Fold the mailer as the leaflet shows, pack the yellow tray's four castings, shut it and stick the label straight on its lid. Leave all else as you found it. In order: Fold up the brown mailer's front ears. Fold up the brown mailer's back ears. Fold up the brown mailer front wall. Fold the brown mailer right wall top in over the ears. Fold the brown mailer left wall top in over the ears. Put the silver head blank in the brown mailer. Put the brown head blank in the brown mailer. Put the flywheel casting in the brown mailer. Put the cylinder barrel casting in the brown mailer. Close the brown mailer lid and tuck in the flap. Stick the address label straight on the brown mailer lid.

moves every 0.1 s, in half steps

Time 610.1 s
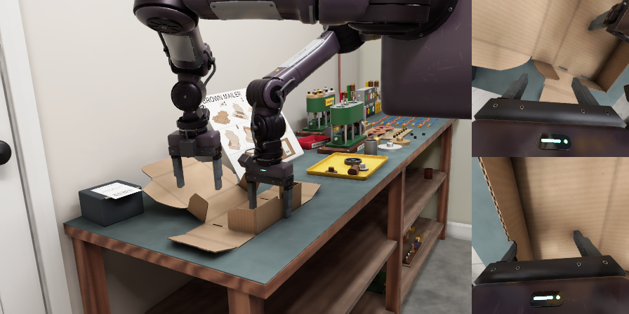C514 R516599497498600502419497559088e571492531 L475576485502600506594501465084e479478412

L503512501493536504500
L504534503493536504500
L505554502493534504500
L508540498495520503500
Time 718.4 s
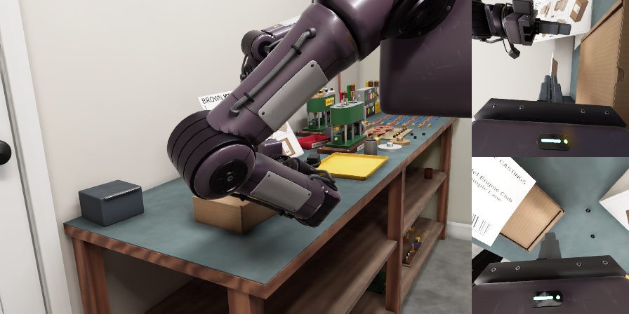C514 R513571526500600500489500599000e581474538 L505562496455500589500600500000e492531380

L559546505e562564501
L528572501e552548500
L511552499
L502516499
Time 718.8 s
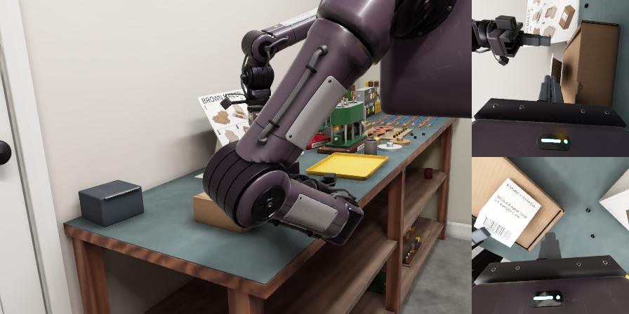C514 R513571526500600500489500599000e581474538 L511573496455500589500600500000e503542381

hold
hold
hold
hold
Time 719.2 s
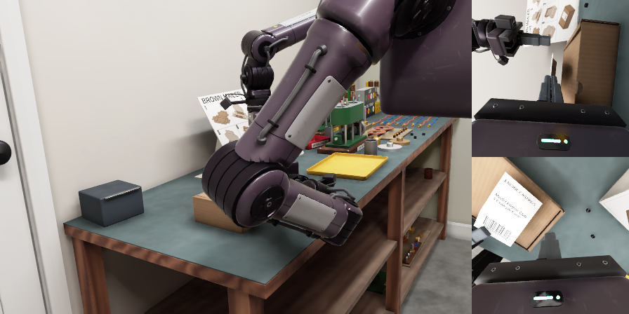C514 R513571526500600500489500599000e581474538 L511573496455500589500600500000e503541381

L501500497
hold
L501500497
hold
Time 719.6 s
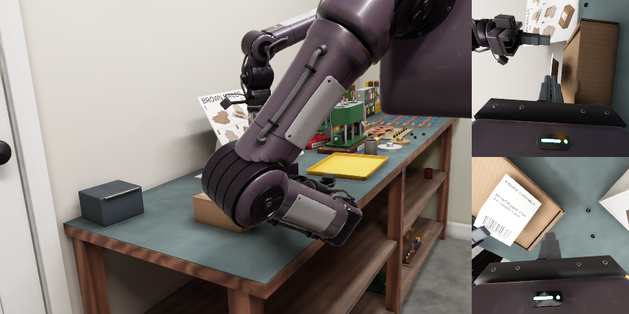C514 R513571526500600500489500599000e581474538 L511573496455500589500600500000e503541381

hold
R475502475 L499508498
R448504448 L499516498
R438506438e431510446 L499518498
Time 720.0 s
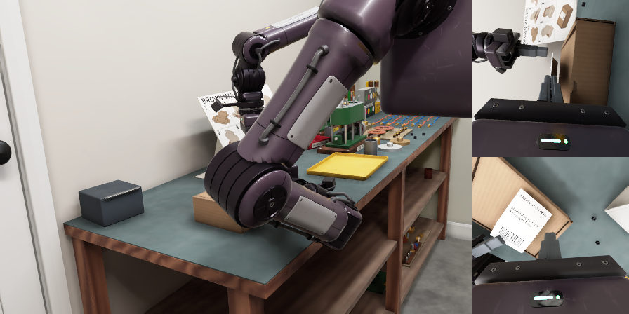C514 R506572519500600499489501599000e575475534 L511575496455500589500600500000e503542381

R440512441 L499518498
R459534456 L502514499
R477556474 L504512500
R493550490
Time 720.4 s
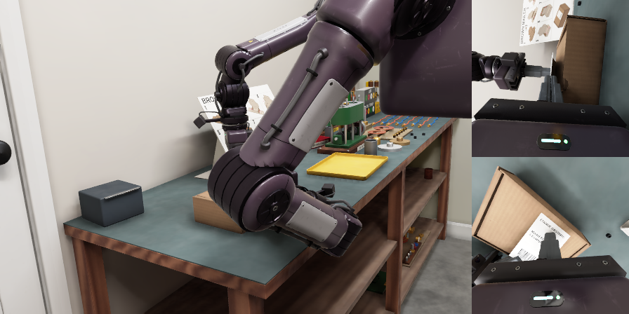C514 R497581511500600500489500599000e564481525 L510579496455500589500600500000e505543381

R499532498 L503502501500500500500
R503514501
L502498499
hold
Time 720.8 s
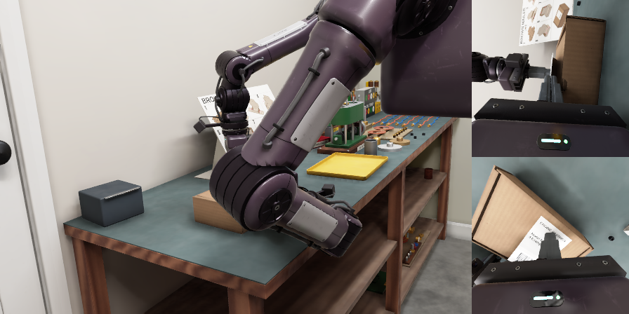C514 R497582511499600500489500599000e564483524 L510579496455500589500600500000e505543382

hold
L502498499500500500510
L502498499500500500509
hold
hold
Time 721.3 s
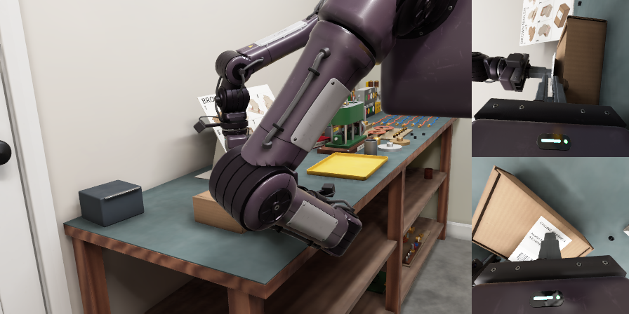C514 R497582511499600500489500599000e564483524 L510578496455500589500600500008e505543382

hold
hold
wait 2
L514502475
L526498450
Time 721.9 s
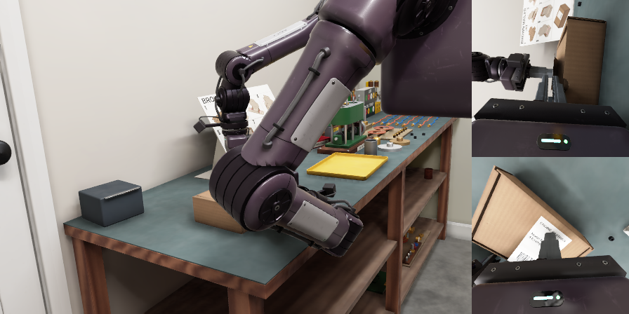C514 R496583511499600500489500599000e564483524 L511578494455500589500600500008e505543380

L527484445e511498451
R504508500 L522468457e511496449
R504494500 L515476476e507498469
R508480498
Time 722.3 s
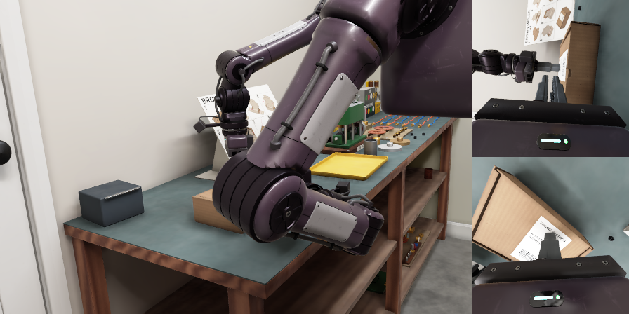C514 R497582511500600500488500599000e564483524 L516574484455500589500600500008e507542371

R518474491 L503498501
R530480480
R534496475e512490514
R533510476e508500507
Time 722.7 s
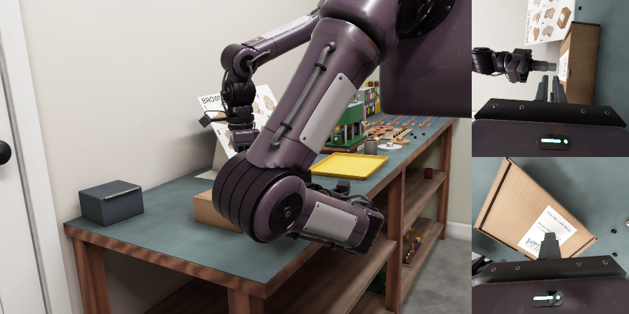C514 R501579507499600500489500599000e567480527 L516574484455500589500600500008e507542371

R522524486
R509530495
R500518500500498500500
R502506499
